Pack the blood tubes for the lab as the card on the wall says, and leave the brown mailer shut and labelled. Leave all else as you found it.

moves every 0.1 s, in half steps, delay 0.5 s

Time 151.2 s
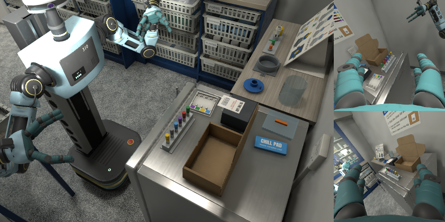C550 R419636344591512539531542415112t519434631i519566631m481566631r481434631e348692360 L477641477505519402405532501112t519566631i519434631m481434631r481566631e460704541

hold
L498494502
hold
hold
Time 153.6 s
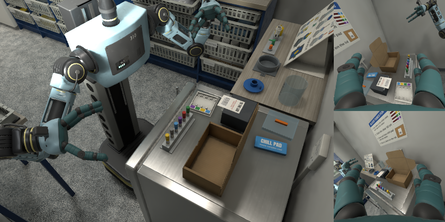C550 R450625337597512521514542410112t519434631i519566631m481566631r481434631e383682367 L532631457486518403407532519112t519566631i519434631m481434631r481566631e525694523

hold
hold
hold
hold
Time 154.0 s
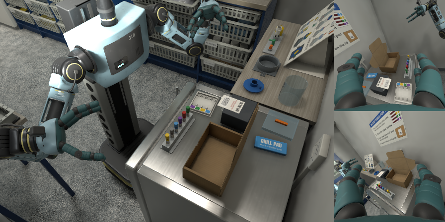C550 R449625337597512521514542410112t519434631i519566631m481566631r481434631e382681367 L531630457486519403407532519112t519566631i519434631m481434631r481566631e525694523

hold
hold
L498498500
L493496488502504502500
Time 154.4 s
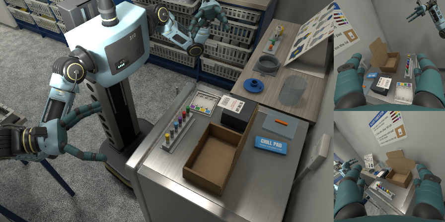C550 R449625337597512521514542410112t519434631i519566631m481566631r481434631e382681367 L531630457486519403407532519112t519566631i519434631m481434631r481566631e525694523

L484494471504508506500e513490483
L473492448505514510500e522484469
L460492429509518513500e529476458
L448492410513520515500e535468450
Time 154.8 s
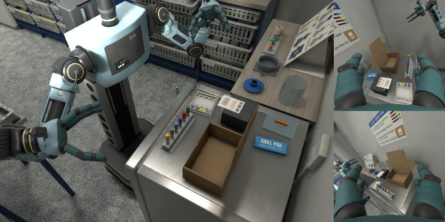C550 R449625337597512521514542410112t519434631i519566631m481566631r481434631e382681367 L531630457486519403407532519112t519566631i519434631m481434631r481566631e525694523

L433496395519522515500e540458444
L417504384525522516500
L404518379533522512500e542440437
L396536379537518510500e540430438
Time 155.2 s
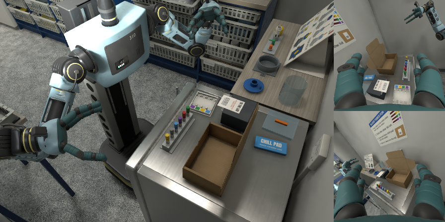C550 R449625337597512521514542410112t519434631i519566631m481566631r481434631e383681367 L527629448478521405407526527112t519566631i519434631m481434631r481566631e528692519

L393554385542512505500e536428440
L399572395544506499500e532426444
L410588408546500495500e527424450
L425600423545494491500e523424457
